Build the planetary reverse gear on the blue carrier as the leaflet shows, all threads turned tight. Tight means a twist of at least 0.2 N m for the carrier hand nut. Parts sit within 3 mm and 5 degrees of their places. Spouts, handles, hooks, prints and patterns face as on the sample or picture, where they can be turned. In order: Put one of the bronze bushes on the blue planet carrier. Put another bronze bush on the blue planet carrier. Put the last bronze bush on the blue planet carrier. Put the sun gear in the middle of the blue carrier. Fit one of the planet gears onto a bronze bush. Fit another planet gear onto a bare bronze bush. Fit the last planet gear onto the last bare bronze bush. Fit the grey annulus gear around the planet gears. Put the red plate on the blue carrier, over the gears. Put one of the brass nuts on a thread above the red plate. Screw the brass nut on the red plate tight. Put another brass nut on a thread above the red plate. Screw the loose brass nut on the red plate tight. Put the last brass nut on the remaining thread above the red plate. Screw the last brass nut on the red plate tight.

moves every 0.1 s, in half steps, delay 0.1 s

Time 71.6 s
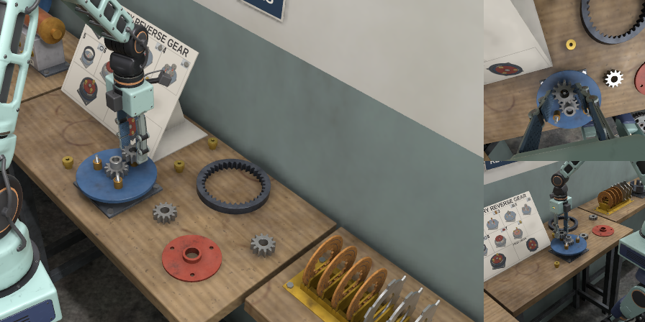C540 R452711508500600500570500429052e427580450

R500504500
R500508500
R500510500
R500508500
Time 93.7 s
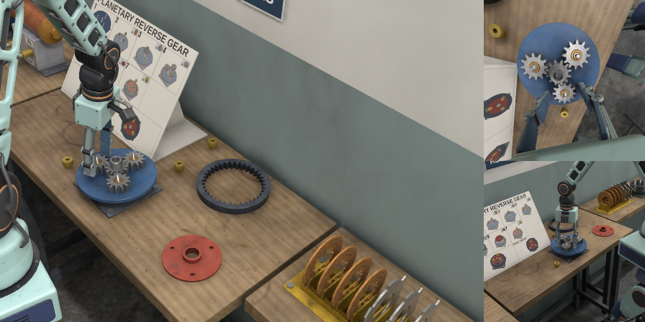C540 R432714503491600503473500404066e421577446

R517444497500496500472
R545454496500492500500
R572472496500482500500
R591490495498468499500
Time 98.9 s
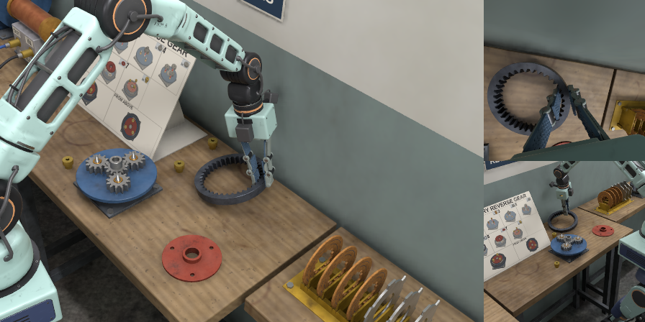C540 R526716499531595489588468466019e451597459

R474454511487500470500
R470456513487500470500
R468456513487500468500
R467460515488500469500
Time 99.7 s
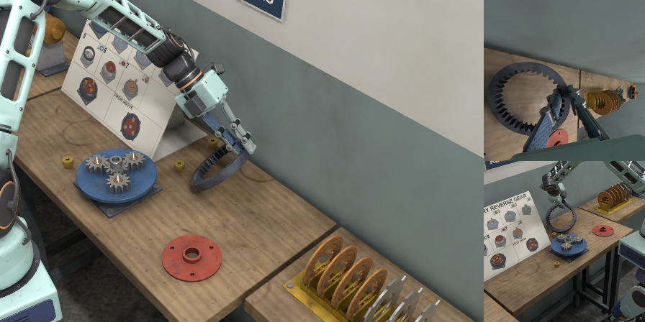C540 R513700504570567474562426476019e416599473

R458474516487500470500
R457476518485500469500
R457480518487500470500
R461484516489498474500
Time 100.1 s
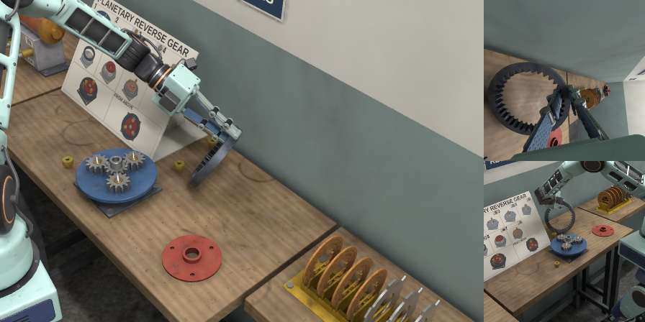C540 R504695508583545468542411483019e402608479

R466488512491498478500
R476492509493500485500
R484494505496500492500
R492496501498500496500
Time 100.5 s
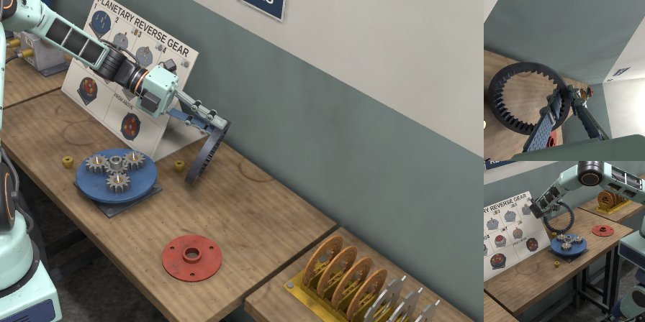C540 R497693511589530466528405489019e395614482

hold
hold
R500498500
R500496500
R498488499
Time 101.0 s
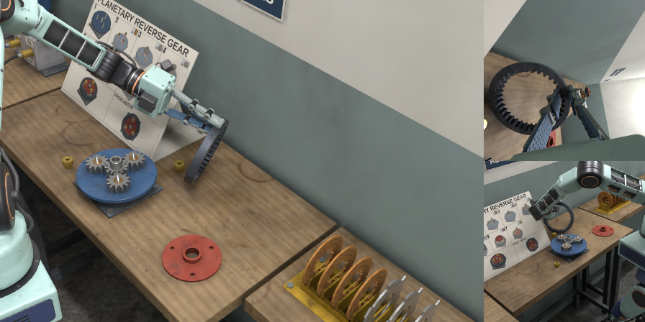C540 R497693511589529466527404489019e395615482

R498478499
R498456499
R496436499
R487418498
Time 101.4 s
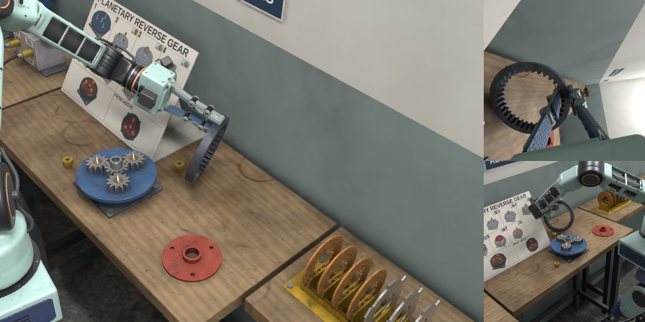C540 R496687511589529466527404490019e394610479

R474410498
R455420497
R438436496e467466463
R422454495
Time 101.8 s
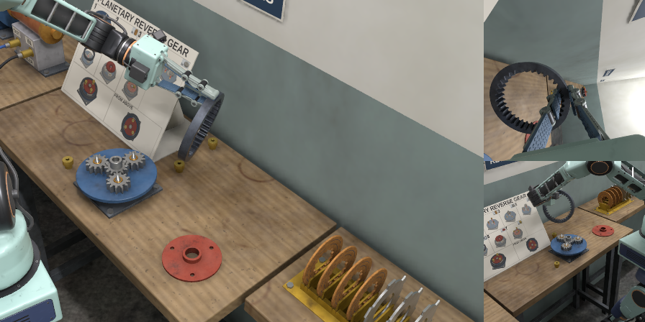C540 R488670510589530466528405490019e390599470

R412470495
R410484493501502498500
R410492493
R408496494
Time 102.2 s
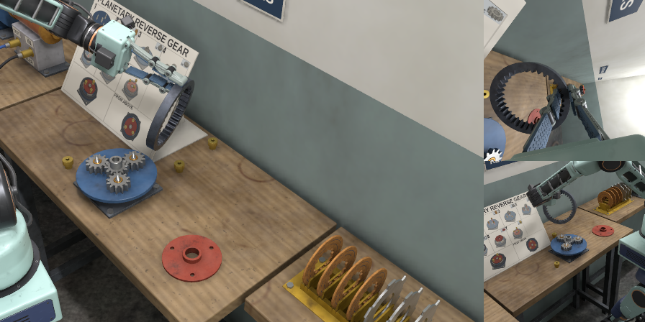C540 R468666509589530466528404489019e382596464

R408496494
R410498493
R410498493
R408504494498502499500
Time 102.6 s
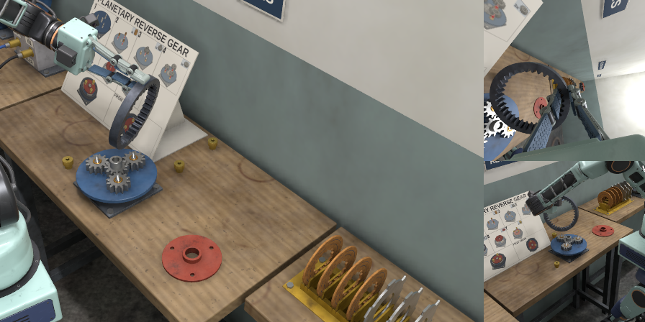C540 R451666507589530466527404489019e376595460

R409510495
R421524496
R434534496
R455538497
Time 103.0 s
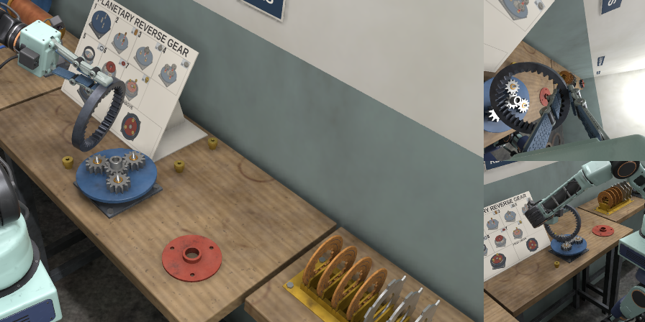C540 R433670506589529465527404489019e369600460

R475538497
R490528497
R497516498
R500504500
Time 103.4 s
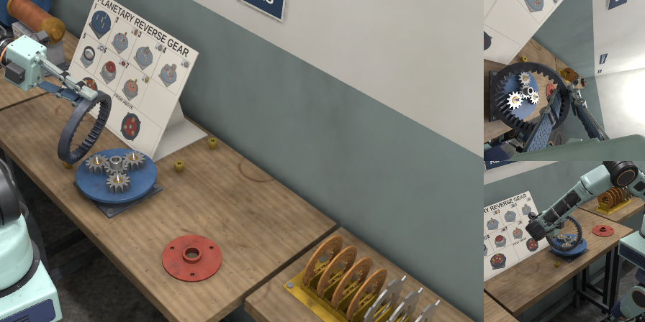C540 R428678506589528465527404490019e366604462

hold
hold
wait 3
R500494497
hold
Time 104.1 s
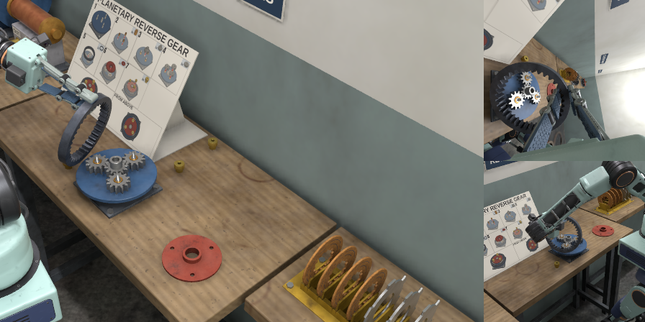C540 R428679506589529465527404490019e366604462

hold
hold
R494500501500502500500
R490506500
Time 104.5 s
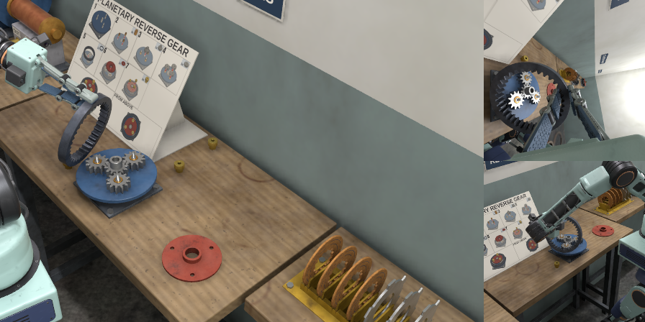C540 R428679506589529464527404489019e366604462

R493508500500502500500
R498506499
R505502496502500504500
R512500494504500511500
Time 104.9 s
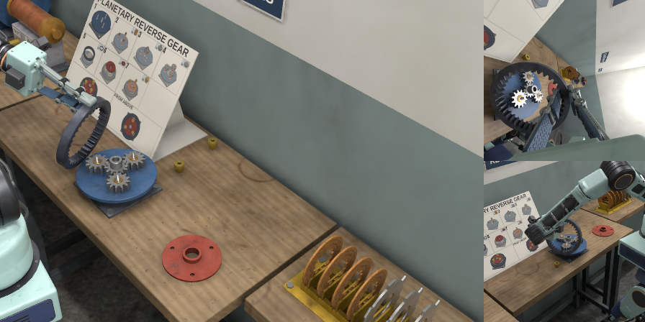C540 R428681506588530464528405489019e366605463

R524500488507500518500
R532500484509500522500
R537504483511500526500
R540508483511500528500
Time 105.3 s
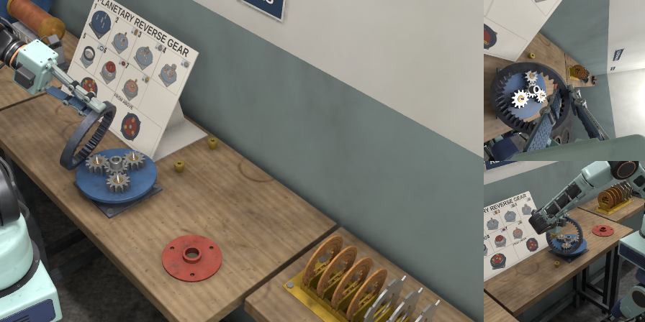C540 R434683503582546467543411483019e374595459

R539510484512500531500
R537514483512502531500e546456474
R535518483513502530500e546462474
R533518485513500530500
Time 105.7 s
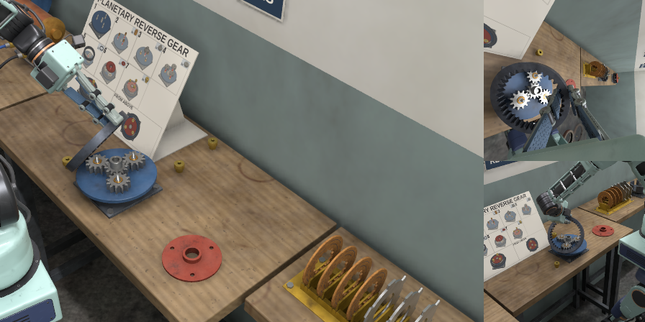C540 R443687500569566471561425475019e385585453

R533522485513500530500
R532524487511500528500
R530526487512500531500
R528528489513500530500
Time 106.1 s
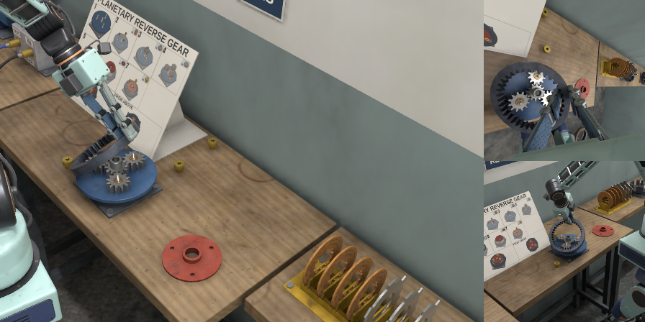C540 R451693497552582478577443470019e396579448

R527532487513500530500
R523532489511502528500
R522530491511502526500
R518528493511500523500
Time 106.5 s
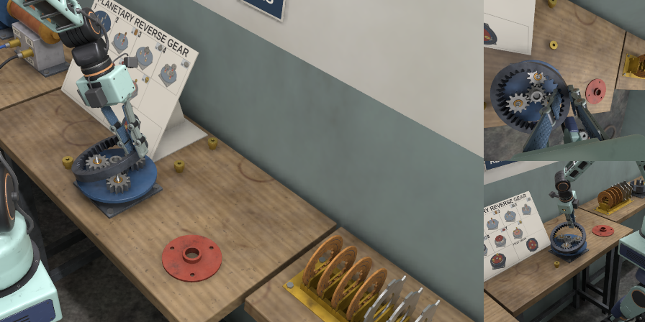C540 R457702494532594486587465465019e407576446

R514520495509500519500
R508512496506502512500
hold
R500496500
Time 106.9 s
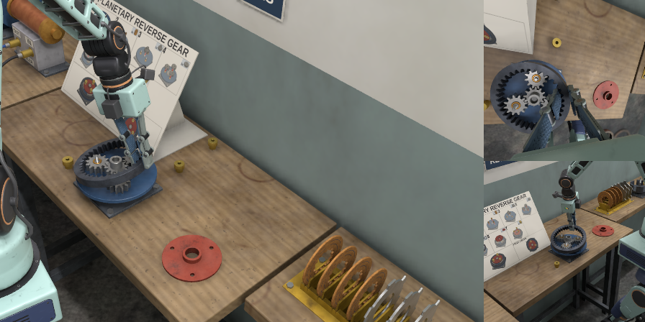C540 R459706493523597490590475464019e412576445

hold
hold
R500498500500500503500
R502502501502500504500
